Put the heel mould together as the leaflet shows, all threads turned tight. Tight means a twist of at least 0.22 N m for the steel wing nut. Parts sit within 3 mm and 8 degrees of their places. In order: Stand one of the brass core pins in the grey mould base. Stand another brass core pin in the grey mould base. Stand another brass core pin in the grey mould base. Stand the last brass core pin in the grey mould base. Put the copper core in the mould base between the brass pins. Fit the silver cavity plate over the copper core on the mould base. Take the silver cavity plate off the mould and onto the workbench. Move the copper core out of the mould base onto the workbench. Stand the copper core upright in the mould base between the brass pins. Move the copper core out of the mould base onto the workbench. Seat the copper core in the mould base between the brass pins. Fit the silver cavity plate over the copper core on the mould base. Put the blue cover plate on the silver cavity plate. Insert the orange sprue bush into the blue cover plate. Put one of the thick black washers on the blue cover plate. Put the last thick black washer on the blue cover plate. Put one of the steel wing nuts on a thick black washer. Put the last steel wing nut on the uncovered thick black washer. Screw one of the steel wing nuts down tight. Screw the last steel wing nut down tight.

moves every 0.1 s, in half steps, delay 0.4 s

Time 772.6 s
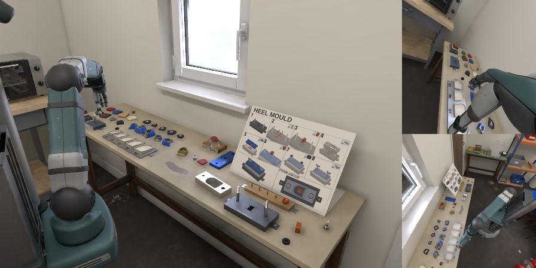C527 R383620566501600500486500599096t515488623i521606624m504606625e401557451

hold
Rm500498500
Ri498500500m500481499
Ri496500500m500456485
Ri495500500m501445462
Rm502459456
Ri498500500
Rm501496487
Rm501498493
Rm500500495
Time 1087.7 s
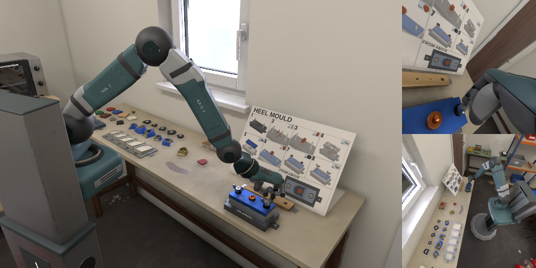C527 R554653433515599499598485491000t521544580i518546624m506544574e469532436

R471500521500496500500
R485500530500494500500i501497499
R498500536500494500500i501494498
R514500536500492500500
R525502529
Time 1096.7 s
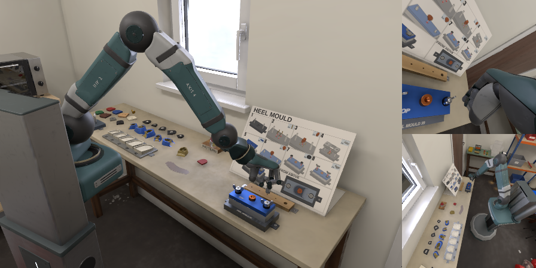C527 R548641430514596478598490519000t521544580i517547624m506544574e460523437

R496496496
hold
hold
hold
Rt500501507i499510503m500500504
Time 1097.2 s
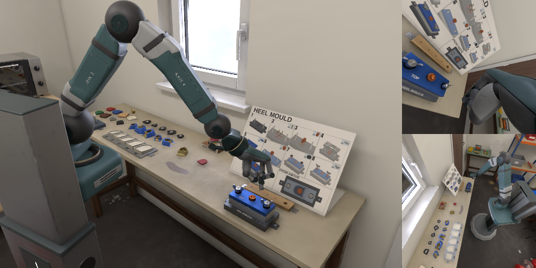C527 R543634426517590461592500540000t521544580i518546624m506544574e453517437

Rt498493528i498529505m499505522
Rt496470542i500541503m498528543
Rt494446534i503543499m498551544
Rt496451516i504532496m499551527
Rt498471501i504522495m500537508
Rt500489498m500519500
Rt500496499
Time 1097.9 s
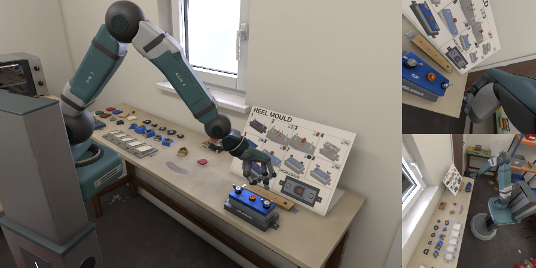C527 R543634425517591461592500540007t519537607i516571629m505549599e453517437

hold
hold
hold
hold
hold
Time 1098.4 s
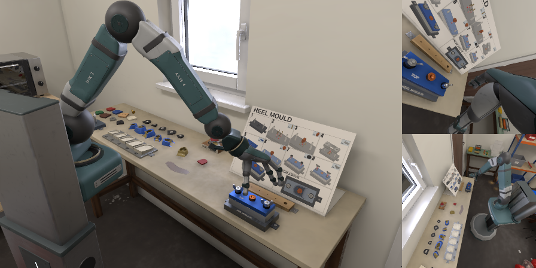C527 R543634425517591461592500540096t515489623i521601626m504605625e453517437

hold
hold
hold
hold
hold
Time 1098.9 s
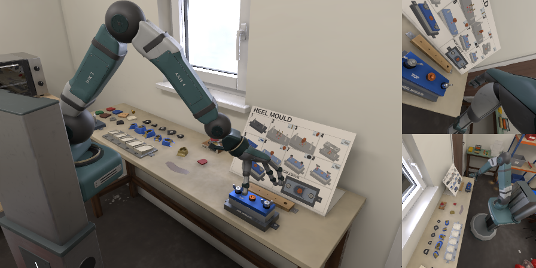C527 R543634426517591461592500540096t515488623i521601626m504607625e453517437

hold
hold
hold
hold
hold
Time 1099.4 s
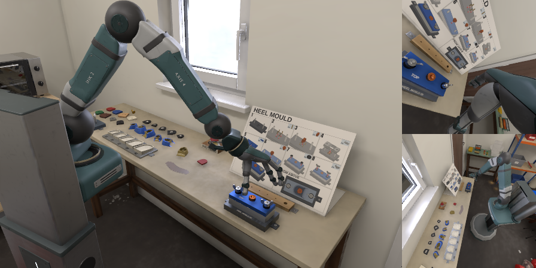C527 R543634426517591461592500540096t515488623i521601626m504607625e453517437

done
